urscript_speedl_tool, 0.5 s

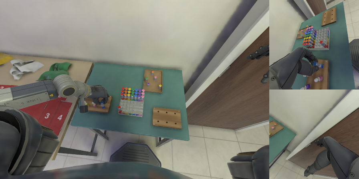R 466 336 299, 0 100 0, 12 0 99, 96, tips 15 -12 123, 21 106 124, 4 106 125, -13 107 122, -28 104 102. L -183 591 273, -14 99 -4, -86 -14 -50, 8, tips 16 -35 125, 23 -60 126, 6 -57 125, -10 -43 56, -22 -42 51. Base. Head 7 59. Camera 1547, 0 86 52, 100 0 0

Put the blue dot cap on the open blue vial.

speedl(in_tool([-0.001, 0.001, 0.001, 0.00, 0.00, 0.00]), a=5) # right
rq_move(0) # right
set_thumb([0.000, 0.000, 0.000]) # right
set_index([0.000, 0.000, 0.000]) # right
set_middle([0.000, 0.000, 0.000]) # right
set_ring([0.000, 0.000, 0.000]) # right
set_little([0.000, 0.000, 0.000]) # right
speedl(in_tool([-0.001, 0.006, 0.013, 0.24, 0.06, 0.00]), a=5) # left
rq_move(255) # left
set_thumb([0.000, 0.000, 0.000]) # left
set_index([0.000, 0.000, 0.000]) # left
set_middle([0.000, 0.000, 0.000]) # left
set_ring([0.000, 0.000, 0.000]) # left
set_little([0.000, 0.000, 0.000]) # left
set_base([0.000, 0.000, 0.000])
set_head([0.00, 0.00])
